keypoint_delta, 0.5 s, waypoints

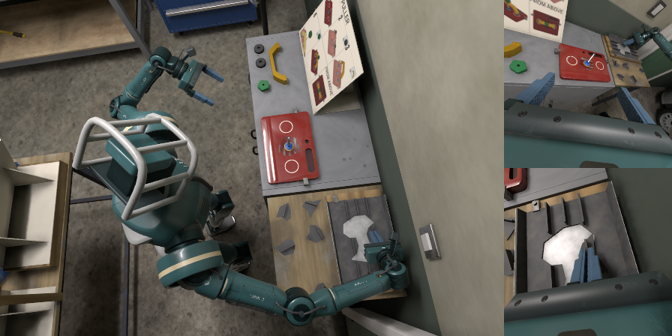R 292 1221 151, -6 75 66, 100 0 10, 3. L -240 1019 637, 79 52 -32, -20 -28 -94, 110. Base. Camera 1269, -10 94 32, 99 11 0

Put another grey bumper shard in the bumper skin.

R502508501505500499496500498 L500500500 B500500500
